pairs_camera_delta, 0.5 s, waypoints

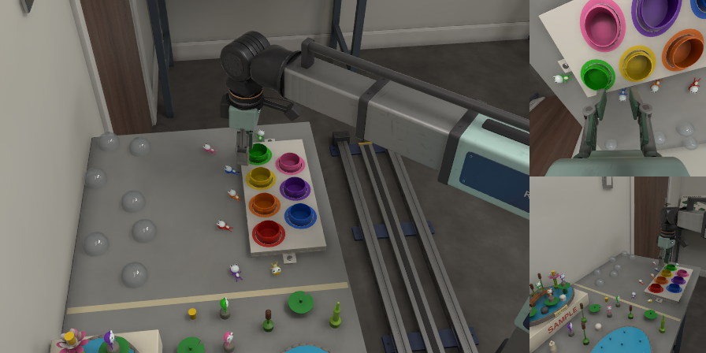R -41 -53 1172, -4 70 71, -15 70 -70, 38. Base. Camera 861, 0 -70 -72

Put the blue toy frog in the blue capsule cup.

position x=-42 y=+8 z=+5 rotation rx=+0.1 ry=+6.4 rz=+2.9 grip=-6 | base forward=+0 left=+0 turn_left=+0.0
